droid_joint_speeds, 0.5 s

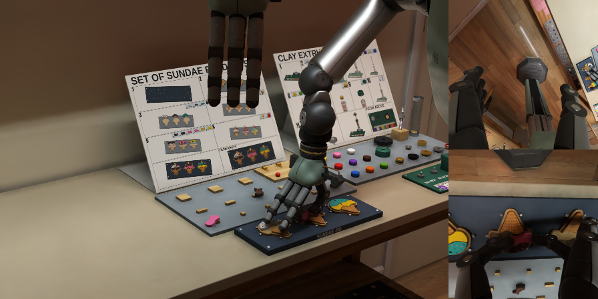R joints 32 84 -79 117 -44 -23 67, 291 -410 26, 5 5 -100, 71 70 7, 26, tips 0 -24 128, 23 97 134, 0 20 131, -23 97 134. L joints 153 32 -127 114 -72 47 -107, 450 185 507, 0 0 -100, 0 -100 0, 126, tips 0 76 145, 23 -74 147, 0 -74 147, -23 -74 147. Torso joints 812. Base. Camera 434 1120 765, 3 -93 -36, -100 -4 4

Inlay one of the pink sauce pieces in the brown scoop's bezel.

[-0.01, -0.01, 0.00, -0.02, 0.01, 0.00, 0.00, 0.81, 0.000, 0.000, 0.000, 0.000, -0.001, 0.002, 0.000, 0.000, 0.000, 0.000, 0.000, 0.000, 0.00, 0.00, 0.00, 0.00, 0.00, 0.00, 0.00, 0.00, 0.000, 0.000, 0.000, 0.000, 0.000, 0.000, 0.000, 0.000, 0.000, 0.000, 0.000, 0.000, 0.000, 0.000, 0.000, 0.000]
